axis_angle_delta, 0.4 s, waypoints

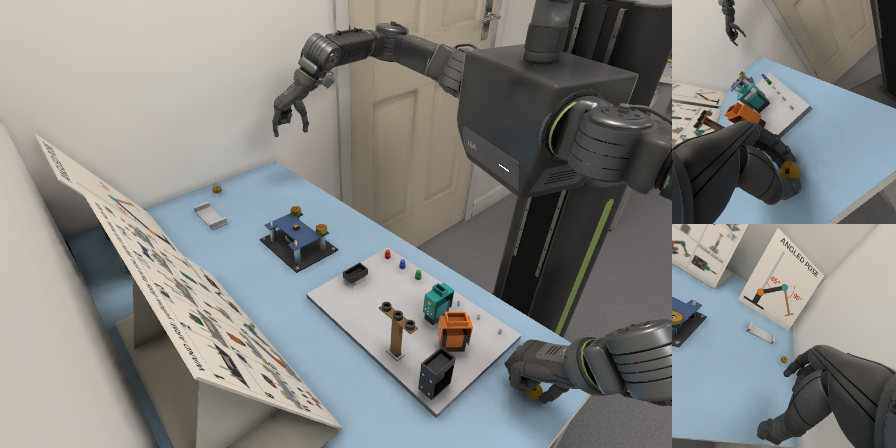R 473 -339 151, 0 0 -100, 100 0 0, 42, tips 13 2 105, 12 76 106, 5 37 62, -8 34 56, -18 33 50. L 277 393 4, 0 0 -100, -38 93 0, 17, tips 12 -22 104, 21 -51 106, 5 -53 105, -9 -34 54, -18 -33 49. Base. Camera 634 656 557, -21 -79 -57, -96 29 -4

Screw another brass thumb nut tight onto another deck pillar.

right position: 0.0 0.0 0.0; gripper: 4.3; thumb: -0.1 -0.1 0.0; index: 0.0 0.0 0.0; middle: 0.0 0.0 0.0; ring: 0.0 0.0 0.0; little: 0.0 0.0 0.0
left position: 0.0 -0.1 2.3; rotation: -0.61 0.03 -0.79 0.9; gripper: 0.2; thumb: 0.1 -1.2 -0.3; index: -0.2 0.8 -0.2; middle: 0.0 0.5 -0.2; ring: 0.0 0.0 -0.3; little: 0.0 0.0 -0.1
base: 0.0 0.0 0.0
